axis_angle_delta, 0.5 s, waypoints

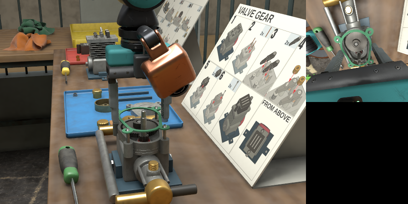R 500 31 115, 0 0 -100, 100 3 0, 79. Camera 395 -604 373, 18 92 -35, 98 -20 0

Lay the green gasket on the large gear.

position: 0.1 0.0 -1.8; rotation: -0.14 -0.96 -0.22 0.1; gripper: 7.8
